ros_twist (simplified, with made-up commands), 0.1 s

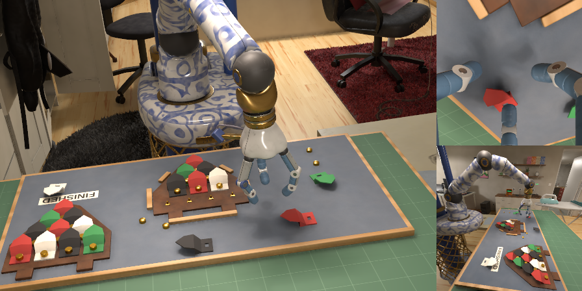R 603 127 73, -1 7 -100, -52 85 7, 56, tips 0 -40 146, 30 17 146, -30 17 146. Base. Camera 1541 -43 707, -87 7 -49, 12 99 -8

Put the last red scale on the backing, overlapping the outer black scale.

twist: {linear: {x: 0.080, y: 0.111, z: -0.019}, angular: {x: 0.05, y: -0.09, z: 0.93}}
gripper: {position: 0.055}
thumb: {thumb_x: 0.000, thumb_y: 0.015, thumb_z: 0.004}
index: {index_x: 0.000, index_y: 0.000, index_z: 0.000}
middle: {middle_x: 0.000, middle_y: 0.000, middle_z: 0.000}
cmd_vel: {linear: {x: 0.000, y: 0.000}, angular: {z: 0.00}}
